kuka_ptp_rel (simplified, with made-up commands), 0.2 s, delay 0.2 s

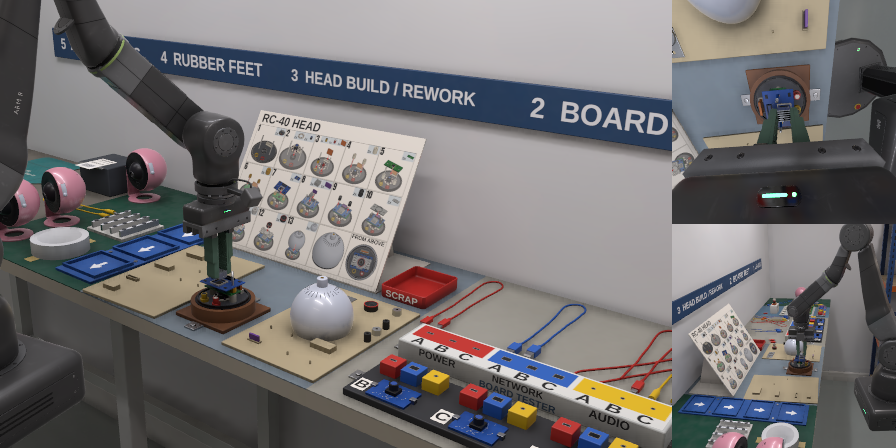R joints 25 29 104 0 47 76, 392 -224 86, -1 0 -100, -98 19 1, 17. Torso joints 435. Base. Camera -630 -959 596, 84 43 -33, 45 -89 1

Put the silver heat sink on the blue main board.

GRIP(11.1)
